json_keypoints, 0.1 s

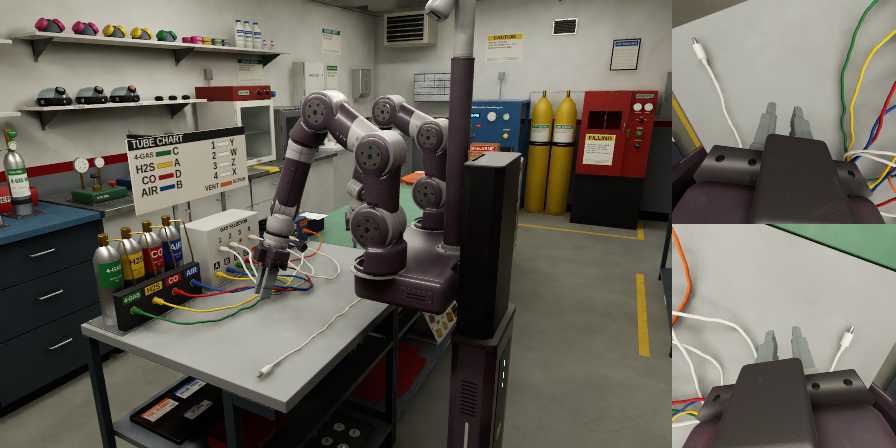R 357 -287 88, 16 -32 -93, -88 -48 1, 23. L 358 252 116, 15 30 -94, 88 -48 -1, 23. Base. Camera -385 1137 623, 49 -83 -28, -86 -50 -2
{"right": {"points": [337.1, -248.6, 199.7, 375.6, -276.6, 87.4, 337.5, -297.3, 87.9]}, "left": {"points": [339.2, 215.8, 229.1, 376.5, 241.8, 116.0, 338.5, 262.7, 116.6]}, "base": [0.0, 0.0, 0.000]}

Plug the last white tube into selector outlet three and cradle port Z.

{"right": {"points": [297.1, -250.0, 194.1, 331.5, -286.4, 82.9, 290.5, -300.9, 83.5]}, "left": {"points": [298.3, 255.7, 211.9, 332.2, 291.9, 100.5, 291.4, 306.6, 101.3]}, "base": [0.2, -0.1, 0.000]}
